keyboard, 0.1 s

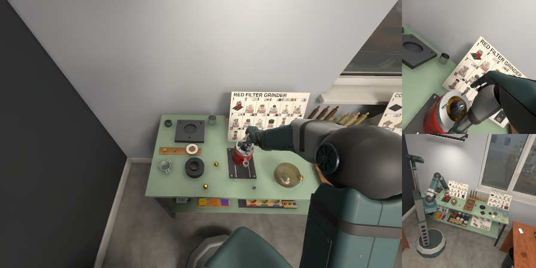R 227 690 446, -4 100 4, 13 -3 99, 72, tips 15 -12 123, 15 106 124, 7 44 74. Base. Head 49 54. Camera 861, 0 81 58, 100 0 0

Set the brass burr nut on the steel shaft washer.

> r1 x1 thumb -1 2 1
